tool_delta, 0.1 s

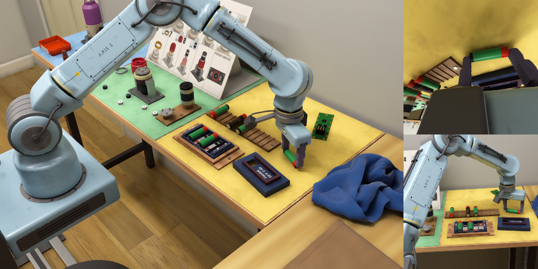R 168 682 845, 1 100 0, 31 0 -95, 61. Camera 1549, -4 60 80, 100 6 0

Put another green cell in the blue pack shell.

R500500501500500500490
